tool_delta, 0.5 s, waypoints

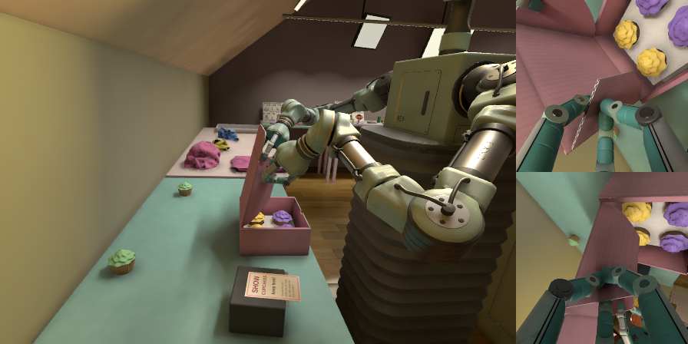R 27 243 926, -47 66 -59, 80 4 -60, 2, tips 0 -3 146, 9 1 146, -9 11 147. L 38 242 721, -54 66 52, 74 67 -10, 3, tips 0 7 145, 11 -7 149, -8 1 144. Base. Camera 480, 1 30 95, 100 -4 0

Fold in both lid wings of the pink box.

R502512512502492521509t500517489i477492485m518482485 L513508512509504479509t500484491i477522479m522496492 B500500500
